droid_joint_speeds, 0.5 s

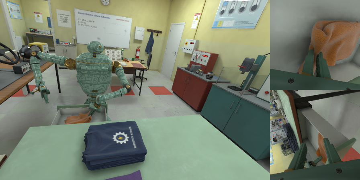R joints 43 109 -92 122 -109 -37 101, 359 -417 809, 77 44 -46, -40 -23 -89, 40. L joints 71 22 -90 94 -129 61 55, 454 -37 689, 0 -49 -87, 0 -87 49, 8. Torso joints 219. Base. Camera 1489 41 1459, -86 29 -41, 26 96 13

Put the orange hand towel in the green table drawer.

[0.00, 0.00, 0.00, 0.00, 0.00, 0.00, 0.00, 0.64, -0.02, 0.03, 0.00, -0.01, 0.02, -0.02, -0.04, 0.96, 0.000, 0.000, 0.000, 0.000]
